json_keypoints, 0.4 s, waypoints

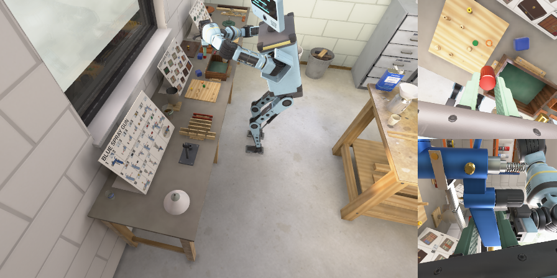R 492 -47 1097, 8 99 6, -25 -3 97, 28. L 561 59 1097, 1 1 -100, 24 -97 -1, 24. Base. Camera 255 1608 2079, 10 -60 -79, -98 -18 1
{"right": {"points": [481.8, -166.8, 1090.7, 497.7, -46.6, 1074.1, 485.8, -48.2, 1120.9]}, "left": {"points": [559.7, 57.5, 1217.2, 566.1, 37.1, 1097.0, 555.2, 80.3, 1097.4]}, "base": [0.0, 0.0, 0.000]}

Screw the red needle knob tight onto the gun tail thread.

{"right": {"points": [481.1, -166.6, 1091.6, 493.5, -46.9, 1088.6, 488.7, -47.6, 1108.3]}, "left": {"points": [482.8, -1.8, 1332.4, 489.1, -8.1, 1212.3, 477.2, 8.1, 1212.6]}, "base": [0.0, 0.1, 0.000]}
